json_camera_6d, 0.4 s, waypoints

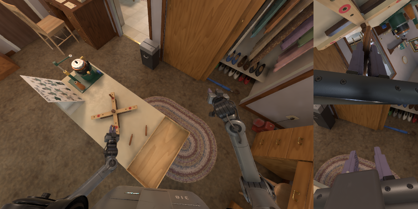R 349 -82 653, 20 -51 84, 98 8 -19, 34. L -360 189 856, -26 -65 71, -79 -27 -55, 14. Base. Camera 1013, 0 -36 -93
{"right": {"position": [0.349, -0.082, 0.653], "rotation": [-0.031, -0.856, -0.516, 0.979, 0.078, -0.189], "gripper": 0.034}, "left": {"position": [-0.360, 0.189, 0.856], "rotation": [-0.552, 0.705, 0.446, -0.791, -0.274, -0.547], "gripper": 0.014}, "base": [0.000, 0.000, 0.000]}

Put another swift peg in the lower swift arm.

{"right": {"position": [0.349, -0.081, 0.654], "rotation": [-0.032, -0.856, -0.516, 0.979, 0.078, -0.189], "gripper": 0.034}, "left": {"position": [-0.364, 0.181, 0.866], "rotation": [-0.033, 0.850, 0.525, -0.977, 0.084, -0.198], "gripper": 0.000}, "base": [0.000, 0.000, 0.000]}
